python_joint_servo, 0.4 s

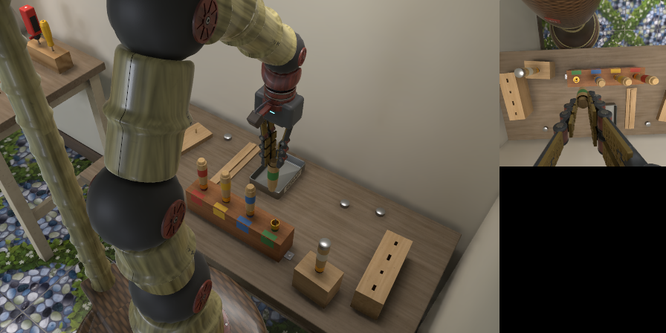R joints -23 -7 23 115 1 49 8, 412 165 1127, 0 1 -100, -25 97 1, 18. Torso joints 285. Camera -124 -368 1871, 46 53 -72, 76 -65 1
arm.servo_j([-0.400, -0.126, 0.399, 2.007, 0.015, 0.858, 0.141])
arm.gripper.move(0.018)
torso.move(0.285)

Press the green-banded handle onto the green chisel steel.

arm.servo_j([-0.359, -0.078, 0.451, 2.064, 0.000, 0.705, 0.109])
arm.gripper.move(0.000)
torso.move(0.284)
